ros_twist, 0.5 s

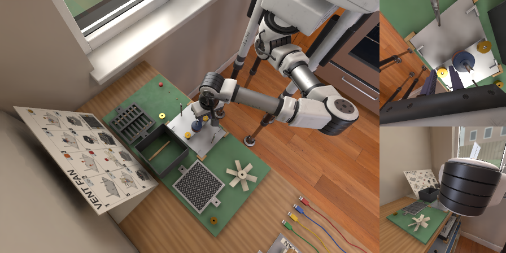R 588 -4 873, 1 0 -100, 94 -33 1, 31. Base. Camera 896 201 1625, -29 -27 -92, -71 70 2

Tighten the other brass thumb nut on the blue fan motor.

twist: {linear: {x: -0.001, y: 0.000, z: -0.001}, angular: {x: -0.02, y: 0.00, z: 2.12}}
gripper: {position: 0.031}
cmd_vel: {linear: {x: 0.000, y: 0.000}, angular: {z: 0.000}}
